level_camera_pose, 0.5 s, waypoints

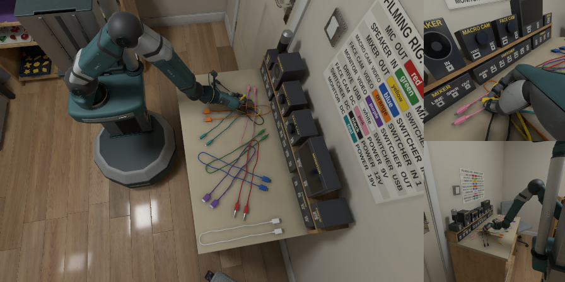R 171 942 601, 62 54 56, 67 0 -74, 0, tips 16 38 124, 18 58 125, 7 45 63. Base. Camera 996, 3 92 38, 100 -4 0
R543735400562554556567500426000t500500500i500500500m500500500 B500500500

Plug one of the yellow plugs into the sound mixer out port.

R545734371571554544553500415000t505524490i502478490
